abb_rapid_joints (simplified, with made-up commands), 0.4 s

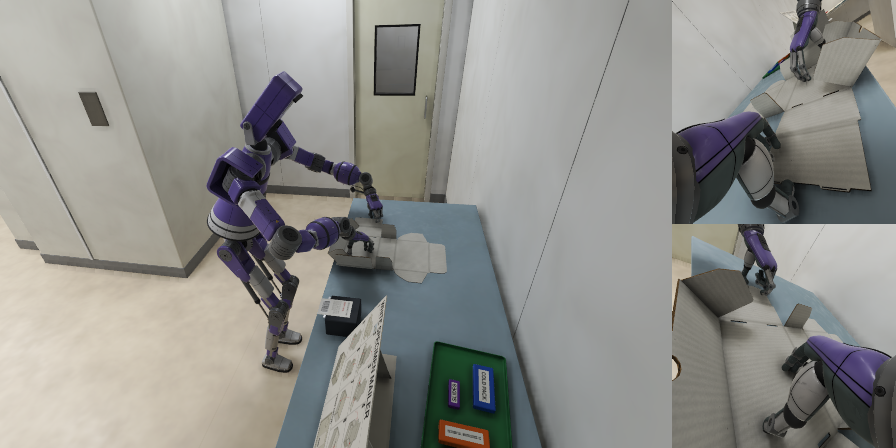R joints 77 37 -87 101 42 -44 30, 474 -28 17, 1 1 -100, 71 70 1, 76, tips 16 2 124, 20 89 126, 4 96 125, -13 95 122. L joints 49 49 -39 75 99 -51 -65, 511 263 2, 10 -14 -99, -52 84 -17, 32, tips 14 -14 108, 16 -78 108, 6 -43 74, -10 -40 66. Torso joints 476. Base. Camera 674 -1299 995, -19 82 -54, 98 20 -4
T_ROB_R: MoveAbsJ [77.0,37.2,-86.6,100.7,42.3,-44.5,30.1], v10, fine, tool0;
T_ROB_R: g_MoveTo 75.8;
T_ROB_R: Set_thumb [15.6,2.0,124.3];
T_ROB_R: Set_index [20.0,89.1,126.0];
T_ROB_R: Set_middle [3.8,96.5,124.9];
T_ROB_R: Set_ring [-12.6,95.3,121.6];
T_ROB_L: MoveAbsJ [49.3,49.4,-39.1,74.9,99.0,-51.3,-65.5], v10, fine, tool0;
T_ROB_L: g_MoveTo 32.2;
T_ROB_L: Set_thumb [14.4,-13.6,107.5];
T_ROB_L: Set_index [15.9,-78.4,107.7];
T_ROB_L: Set_middle [6.1,-43.3,74.2];
T_ROB_L: Set_ring [-9.9,-40.1,66.1];
Set_torso [475.9];
Set_base [0.0,0.0,0.0];

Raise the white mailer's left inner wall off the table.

T_ROB_R: MoveAbsJ [75.5,37.1,-87.2,99.2,40.9,-42.9,30.0], v40, fine, tool0;
T_ROB_R: g_MoveTo 79.3;
T_ROB_R: Set_thumb [14.5,0.7,124.4];
T_ROB_R: Set_index [20.5,92.7,125.7];
T_ROB_R: Set_middle [3.9,96.4,124.9];
T_ROB_R: Set_ring [-12.7,94.9,121.6];
T_ROB_L: MoveAbsJ [49.7,49.8,-39.2,76.6,98.6,-51.3,-63.6], v20, fine, tool0;
T_ROB_L: g_MoveTo 28.7;
T_ROB_L: Set_thumb [18.0,-16.7,106.6];
T_ROB_L: Set_index [15.2,-79.0,107.1];
T_ROB_L: Set_middle [6.1,-44.0,74.7];
T_ROB_L: Set_ring [-9.9,-40.1,65.6];
Set_torso [474.8];
Set_base [0.1,-0.1,0.0];
